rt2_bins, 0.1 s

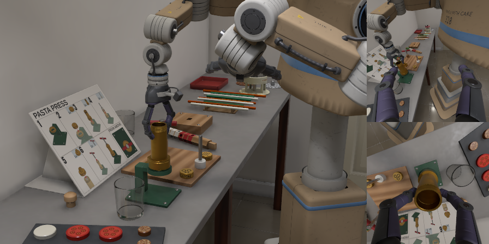R 454 -178 1110, 0 0 -100, 80 60 0, 42, tips 0 -29 146, 0 30 146. L 321 173 1359, -33 -87 -38, -93 37 -6, 126, tips 0 75 146, 0 -74 147. Base. Camera 662 1151 1583, -20 -93 -31, -98 21 0

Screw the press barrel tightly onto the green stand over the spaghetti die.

0 128 128 128 128 127 120 201 128 128 128 128 128 128 128 128 128 128 128 128 0 128 128 128 128 128 128 128 128 128
